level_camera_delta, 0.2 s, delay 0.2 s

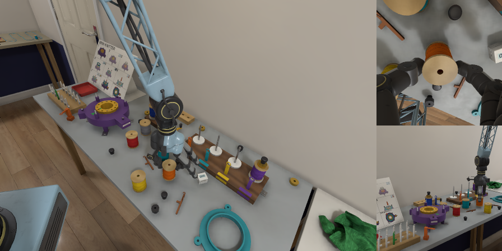R -31 567 454, 4 100 -1, 99 -4 -12, 43, tips 0 -34 176, 30 106 171, 0 33 178, -30 103 173. Base. Camera 645, 5 63 78, 100 -8 0

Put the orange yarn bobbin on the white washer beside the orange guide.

R530428546501496500485t500508498i500497501m500486497r500495502 B500500500
